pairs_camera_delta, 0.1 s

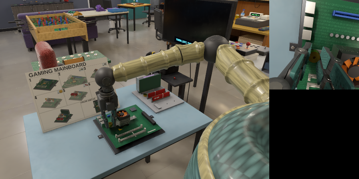R -118 151 921, 1 87 49, 92 -20 33, 21. Base. Camera 651, -1 -87 -49

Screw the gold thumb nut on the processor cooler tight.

position x=-1 y=+0 z=+0 rotation rx=+0.3 ry=+23.5 rz=+13.3 grip=-8 | base forward=+0 left=+0 turn_left=+0.0
